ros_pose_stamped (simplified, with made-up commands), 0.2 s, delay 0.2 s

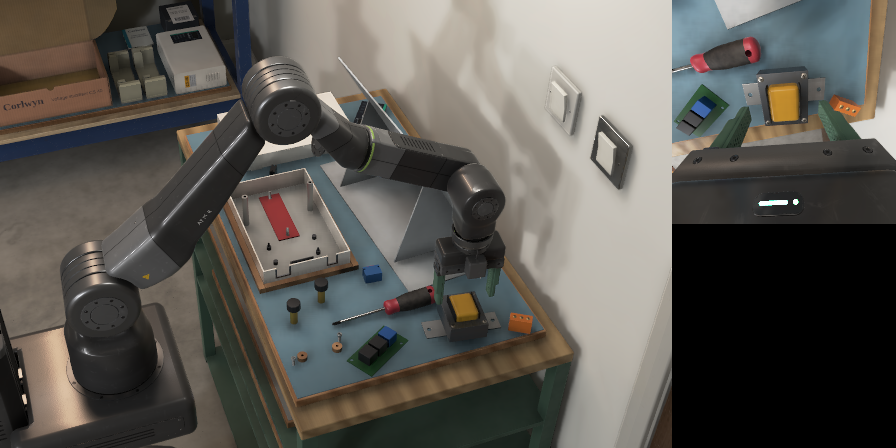R 669 -101 106, 1 0 -100, 99 -14 1, 85. Base. Camera 19 -1194 1370, 26 70 -66, 94 -34 1
pose: {position: {x: 0.6690, y: -0.1014, z: 0.1055}, orientation: {x: 0.756, y: 0.655, z: 0.003, w: 0.001}}
gripper: {position: 0.0845}
base: {forward: 0.0000, left: 0.0000, turn_left: 0.000}

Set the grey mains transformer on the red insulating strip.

pose: {position: {x: 0.6702, y: -0.1028, z: 0.0592}, orientation: {x: 0.758, y: 0.652, z: -0.003, w: 0.002}}
base: {forward: 0.0000, left: 0.0002, turn_left: 0.000}
